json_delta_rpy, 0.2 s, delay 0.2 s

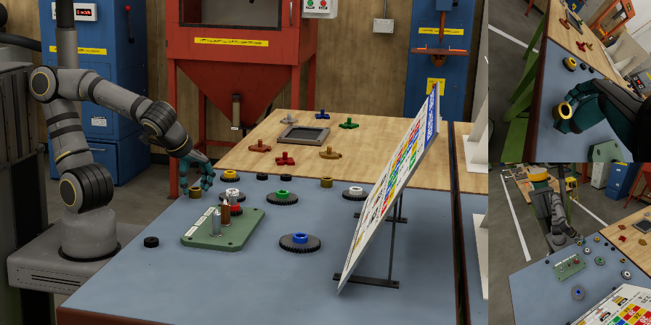R 298 94 23, 0 0 -100, 57 82 0, 39, tips 13 13 104, 20 65 105, 5 65 105. Base. Camera 818 -1370 558, -25 92 -29, 96 27 1

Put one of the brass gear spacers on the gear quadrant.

{"arm": {"grip": 0.31, "thumb": {"thumb_x": 0.0, "thumb_y": 5.6, "thumb_z": 0.0}, "index": {"index_x": 0.0, "index_y": -4.0, "index_z": 0.0}, "middle": {"middle_x": 0.0, "middle_y": -4.3, "middle_z": 0.0}}}
